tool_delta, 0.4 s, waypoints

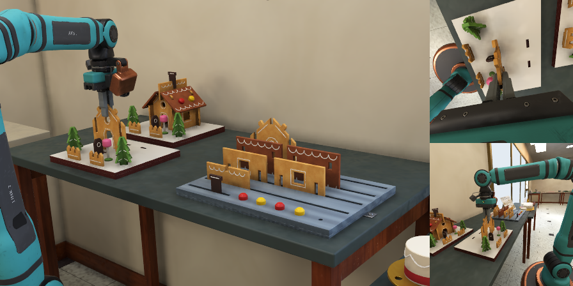R -328 333 1593, 0 100 -1, 65 0 76, 7. Camera 474, -1 27 96, 100 4 0

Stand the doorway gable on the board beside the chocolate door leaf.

R500500510500500502501
